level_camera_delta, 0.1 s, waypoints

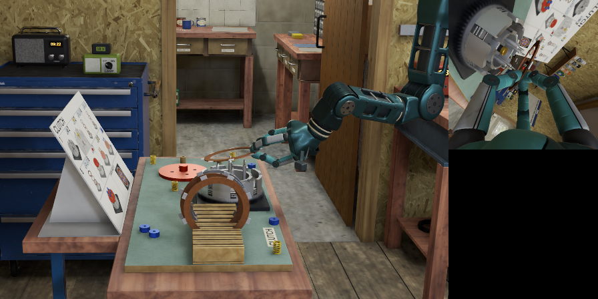R 85 442 1558, -90 32 29, -30 -95 9, 0, tips 0 -11 153, 4 2 150, -3 2 149. Base. Camera 597, 0 27 96, 100 -2 0

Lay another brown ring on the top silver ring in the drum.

R499540501500491499541t500533477i468482467m531482469 B500500500
